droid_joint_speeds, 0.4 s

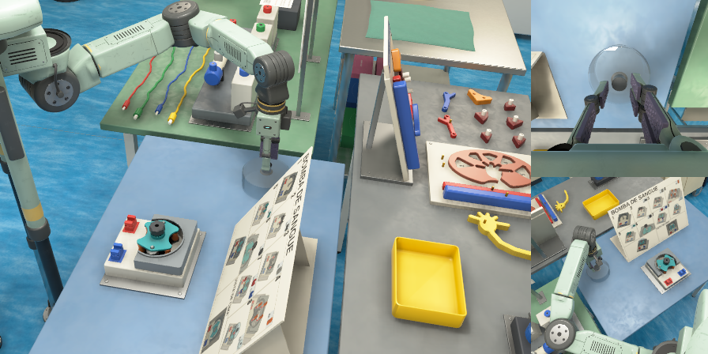R joints -8 101 83 94 79 96 132, 633 -341 89, 0 0 -100, 63 78 0, 35. Torso joints 616. Base. Camera 41 -1254 975, 41 63 -66, 86 -50 6

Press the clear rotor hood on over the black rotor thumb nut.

[-0.01, -0.05, 0.05, 0.04, 0.05, -0.05, -0.01, 0.70, 0.000, 0.000, 0.000, 0.000]
